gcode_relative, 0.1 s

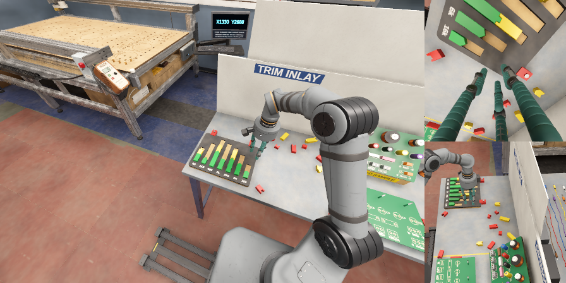R 518 153 52, 0 0 -100, 27 96 0, 40. Base. Camera 12 195 680, 60 23 -77, 35 -94 0

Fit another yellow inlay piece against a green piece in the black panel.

G91 G1 X2.6 Y-23.6 Z0.1 A0.1 B-0.1 C-10.6 S39.9
